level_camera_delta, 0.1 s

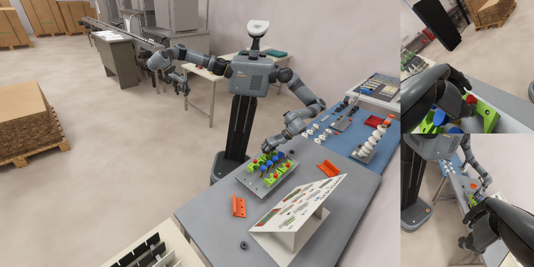R -100 487 1025, 0 100 -1, 99 0 -17, 30, tips 17 24 124, 26 70 125, 6 70 124, -13 41 66. L 433 763 844, -3 100 10, 99 1 16, 31, tips 17 -23 124, 26 -71 125, 6 -70 124, -13 -40 65. Base. Camera 898, 1 61 79, 100 -2 0

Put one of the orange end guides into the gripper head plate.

R500500500t500500500i501500500m500500500r500500500 L516469498500500500499t500500500i500500500m500500500r500500500 B500500500
